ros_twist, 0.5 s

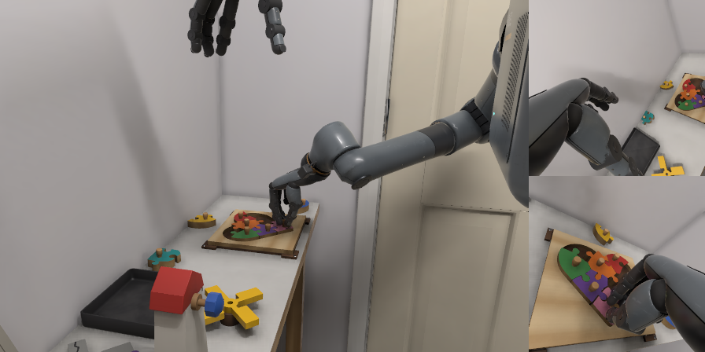R 493 -271 41, 5 -2 -100, 95 -32 6, 2, tips 17 36 123, 24 54 125, 6 56 125, -14 42 57. L 450 -2 403, 0 0 -100, -96 26 0, 96, tips 17 13 122, 29 -106 123, 6 -107 125, -18 -107 121. Base. Camera 181 509 376, 41 -87 -27, -91 -42 1

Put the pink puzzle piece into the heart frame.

right_twist: {linear: {x: 0.000, y: 0.000, z: 0.017}, angular: {x: 0.00, y: 0.00, z: 0.00}}
right_gripper: {position: 0.012}
right_thumb: {thumb_x: 0.000, thumb_y: -0.018, thumb_z: 0.002}
right_index: {index_x: 0.000, index_y: 0.015, index_z: 0.002}
right_middle: {middle_x: 0.000, middle_y: 0.015, middle_z: 0.002}
right_ring: {ring_x: 0.000, ring_y: -0.004, ring_z: 0.000}
left_twist: {linear: {x: 0.000, y: 0.000, z: 0.000}, angular: {x: 0.00, y: 0.00, z: 0.00}}
left_gripper: {position: 0.096}
left_thumb: {thumb_x: 0.000, thumb_y: 0.000, thumb_z: 0.000}
left_index: {index_x: 0.000, index_y: 0.000, index_z: 0.000}
left_middle: {middle_x: 0.000, middle_y: 0.000, middle_z: 0.000}
left_ring: {ring_x: 0.000, ring_y: 0.000, ring_z: 0.000}
cmd_vel: {linear: {x: 0.000, y: 0.000}, angular: {z: 0.000}}
